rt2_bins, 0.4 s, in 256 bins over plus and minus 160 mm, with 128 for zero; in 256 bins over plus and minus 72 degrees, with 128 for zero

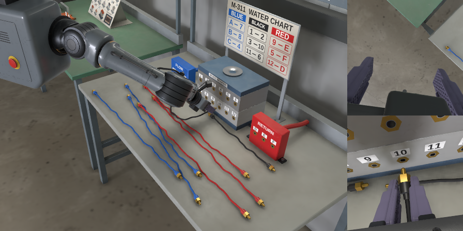R 466 -546 852, 60 -35 -72, -51 -86 0, 18. L 534 397 1315, 0 0 -100, 0 -100 0, 94. Base. Camera -764 -975 1771, 72 36 -59, 44 -90 -1

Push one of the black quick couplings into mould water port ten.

0 131 127 126 128 128 128 254 128 128 128 128 128 128 0 128 128 128
